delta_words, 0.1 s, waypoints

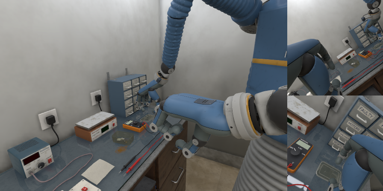R 12 406 968, 4 100 -3, -83 5 56, 34, tips 28 33 184, 29 117 186, 10 70 119, -18 65 107. L 65 276 432, -37 86 35, 63 50 -59, 22, tips 29 -42 177, 31 -109 179, 11 -70 119, -18 -65 106. Camera 458, -2 30 96, 100 5 0

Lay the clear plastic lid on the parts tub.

R left 4 down 13 away 1 tipnear 1 tipleft 1t500500501i500500500m500500500r500499500 L right 0 tipaway 0 close 1t500500500i500500500m500500500r500500499
